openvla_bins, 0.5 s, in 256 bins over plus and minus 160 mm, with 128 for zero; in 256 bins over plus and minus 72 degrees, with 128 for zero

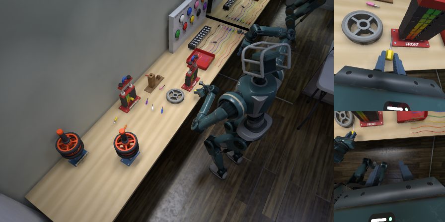R 544 -445 1718, -23 47 85, 39 -75 53, 50. L 242 -161 1888, -51 -3 86, 70 -59 40, 21. Base. Camera 1521, -1 -59 -81

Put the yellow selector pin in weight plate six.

128 128 128 128 128 128 117 168 68 165 128 118 114 1 128 128 128
